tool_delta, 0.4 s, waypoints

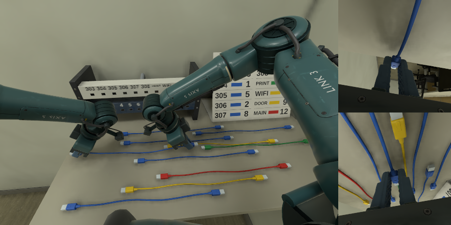R 70 407 323, 53 84 8, -14 -1 99, 13. L -313 408 291, -64 76 -4, 4 -1 -100, 13. Base. Head -17 39. Camera 445, 0 63 78, 100 0 0

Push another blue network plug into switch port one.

R510522430474500459494 L487483473530499536494 B500500500
